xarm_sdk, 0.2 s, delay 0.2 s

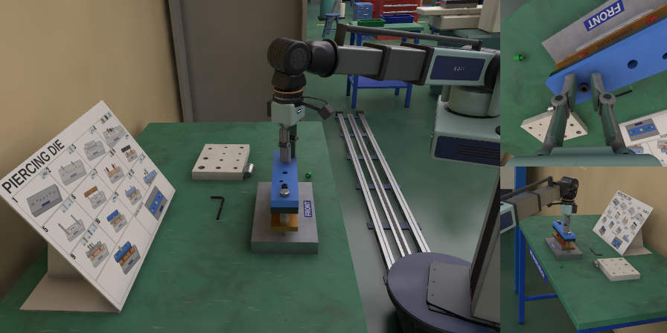R 459 555 146, 0 0 -100, 10 99 0, 19. Base. Camera 175 1352 556, 39 -80 -46, -91 -42 -4
arm.set_servo_cartesian([459.3, 555.2, 145.7, -179.8, -0.1, 174.1])
arm.set_gripper_position(167)
base.move(0.0, 0.0, 0.0)

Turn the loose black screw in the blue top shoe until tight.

arm.set_servo_cartesian([460.1, 557.2, 145.8, -179.8, -0.1, 161.9])
arm.set_gripper_position(0)
